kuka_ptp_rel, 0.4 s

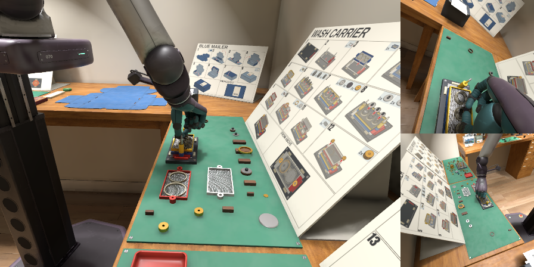R joints 26 62 17 93 38 37 -130, 517 4 925, 0 0 -100, 19 98 0, 0, tips 18 35 106, 19 56 108, 7 45 65, -10 43 58, -22 41 52. Torso joints 856. Base. Camera 690 -547 1186, -21 89 -39, 97 24 3

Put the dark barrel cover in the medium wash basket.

PTP_REL {A1 0.09, A2 0.12, A3 -0.10, A4 -0.02, A5 0.08, A6 0.04, A7 -0.25}
GRIP(0.0)
